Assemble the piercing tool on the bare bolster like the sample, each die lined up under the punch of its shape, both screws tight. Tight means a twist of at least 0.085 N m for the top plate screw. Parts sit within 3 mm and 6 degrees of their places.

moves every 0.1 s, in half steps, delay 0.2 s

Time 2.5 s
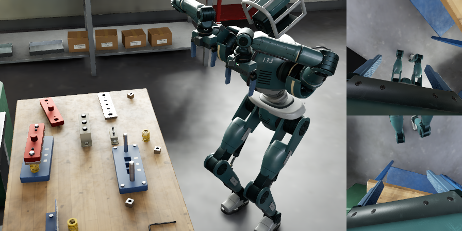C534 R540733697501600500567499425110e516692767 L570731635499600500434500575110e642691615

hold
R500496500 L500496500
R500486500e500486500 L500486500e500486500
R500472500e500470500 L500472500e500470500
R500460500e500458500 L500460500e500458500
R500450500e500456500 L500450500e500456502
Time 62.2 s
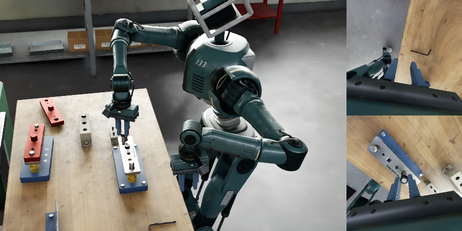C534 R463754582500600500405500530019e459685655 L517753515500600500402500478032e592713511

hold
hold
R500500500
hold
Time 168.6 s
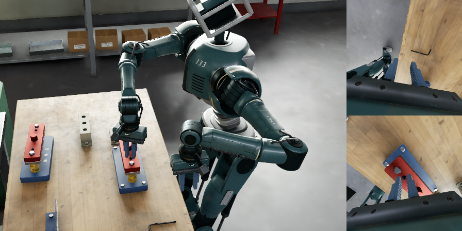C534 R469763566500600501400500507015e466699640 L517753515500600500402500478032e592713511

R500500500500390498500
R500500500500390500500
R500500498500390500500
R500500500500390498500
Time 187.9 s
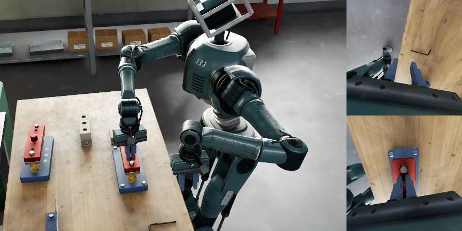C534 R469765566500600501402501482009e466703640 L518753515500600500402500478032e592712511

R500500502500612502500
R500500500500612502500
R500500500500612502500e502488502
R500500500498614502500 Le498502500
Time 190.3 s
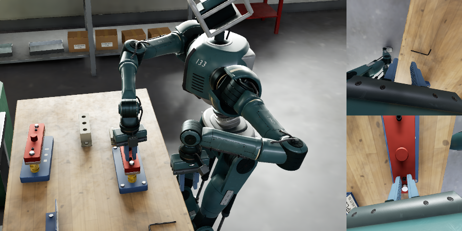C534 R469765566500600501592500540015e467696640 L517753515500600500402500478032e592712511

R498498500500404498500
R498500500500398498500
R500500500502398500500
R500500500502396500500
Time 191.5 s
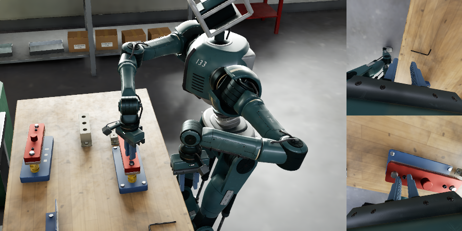C534 R469763566500600501422500563015e466700640 L517753515500600500402500478032e592712511

R500516500
hold
hold
hold
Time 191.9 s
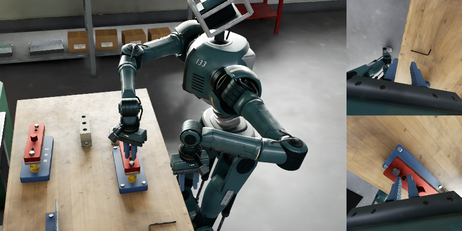C534 R469765566500600501408500539015e466702640 L517753515500600500402500478032e592712511

R500500500500500500485
hold
hold
hold
hold
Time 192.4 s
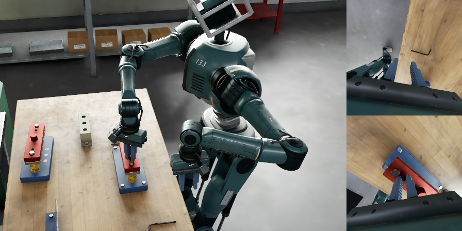C534 R469765566500600501408500539009e466702640 L517753515500600500402500478032e592712511

hold
R500500500500520500500
R500500500500552500500
R500500500500578500500
R500500500500588502500
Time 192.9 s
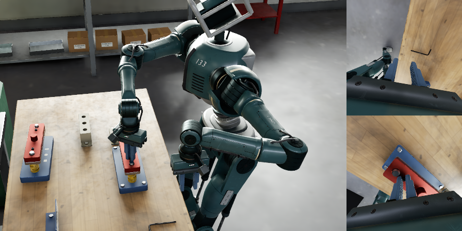C534 R469765566500600501412500548009e466701640 L517753515500600500402500478032e592712511

R500500500498590502500
R500500500498588502500
R498500500500568500500
R498500500500536500500
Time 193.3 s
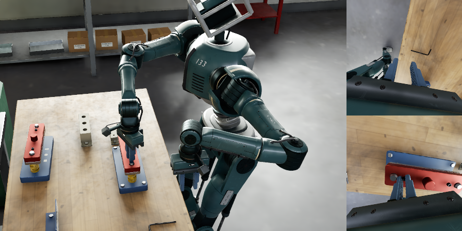C534 R469765566500600500457500590008e466700640 L518753515500600500402500478032e592712511

hold
hold
hold
R500500500500516500500
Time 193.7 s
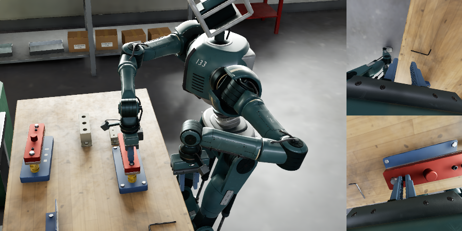C534 R469765566501600501479500598008e466700640 L518753515500600500402500478032e592712511

R498500500500532502500
R498500500500540502500
R498500500500540500500
R500500500500540500500
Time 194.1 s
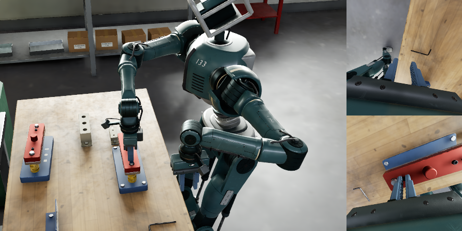C534 R469765566500600500497500600008e466700640 L518753515500600500402500478032e592712511

R500500500500538500500
R500500500500526500500
hold
hold
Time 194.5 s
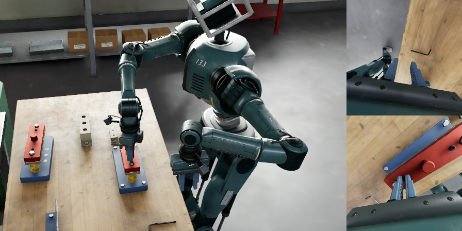C534 R469765566501600500522500598008e466699640 L517753515500600500402500478032e592712511

R500500500502518502500
R500500500502534502500
R500500500500542500500
R498502500498544500500
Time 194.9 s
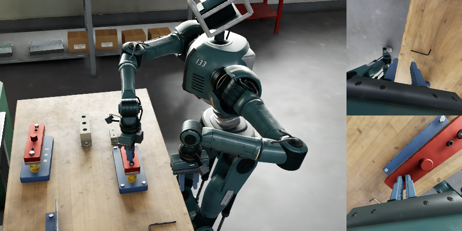C534 R469765566500600501534499594008e466699640 L517753515500600500402500478032e592712511

R498502500500546500500
R500502500500542500500
R500502500500526500500
hold
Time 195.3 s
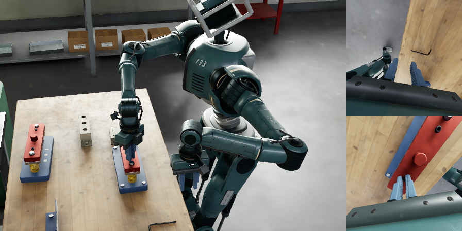C534 R469765566500600501561499579009e466699640 L518753515500600500402500478032e592712511

hold
R500500500500500500510
R500500500500500500505
hold
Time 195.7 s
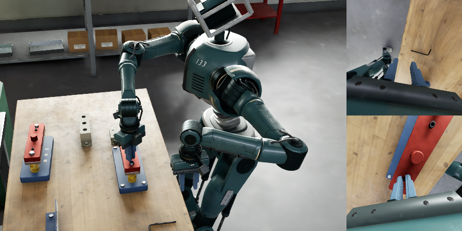C534 R469765566500600500565500576013e466698640 L518753515500600500402500478032e592712511

hold
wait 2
R500490500
R500478502
R495458512
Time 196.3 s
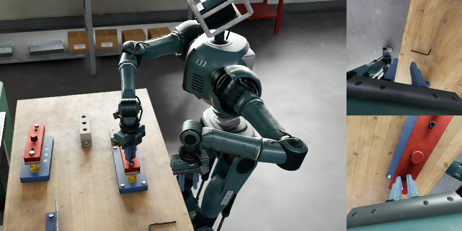C534 R469765566500600500565499576014e466698640 L517753515500600500402500478032e592712511

R492448527502500500540
R484454555500500500540
R476468580500500500540
R469484598500500500533e453470597
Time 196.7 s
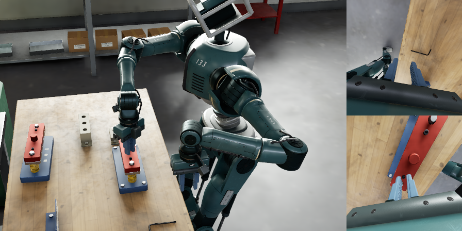C534 R468756570500600501564499577022e462692646 L517753515500600500402500478032e592712511

R468494606e458474601
R468500610
R466500610
R466500610
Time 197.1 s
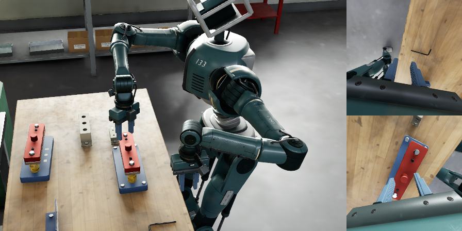C534 R461753590500600500564500576058e453686667 L517753515500600500402500478032e592713511

R466500608
R468498608
R468500608
R468500606
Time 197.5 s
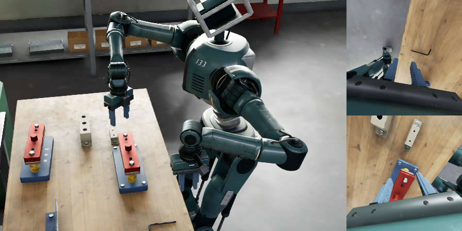C534 R453753613500600500564500576060e450686690 L517753515500600500402500478032e592713511

R471500596500500498500
R477498572
R484498547
R492500523
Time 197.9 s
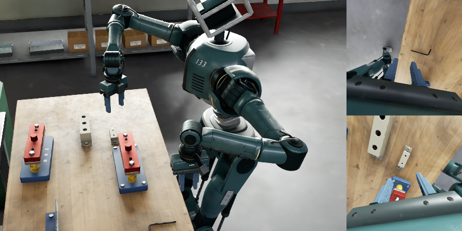C534 R447753634500600499564500576060e452687710 L517753515500600500402500478032e592713511

hold
hold
hold
hold
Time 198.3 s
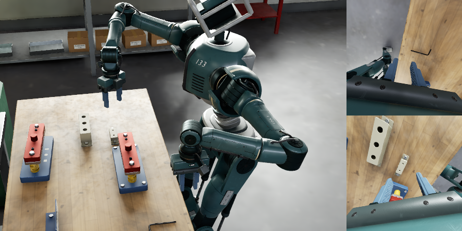C534 R445753638500600500564500577060e452687713 L517753515500600500402500478032e592713511

hold
hold
hold
hold
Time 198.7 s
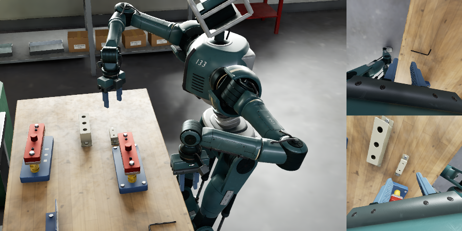C534 R445753638500600500564500576060e452687713 L517753515500600500402500478032e592713511

hold
hold
hold
hold
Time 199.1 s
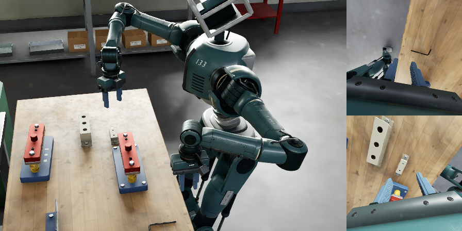C534 R445753638500600500564500576060e452687712 L517753515500600500402500478032e592713511

done
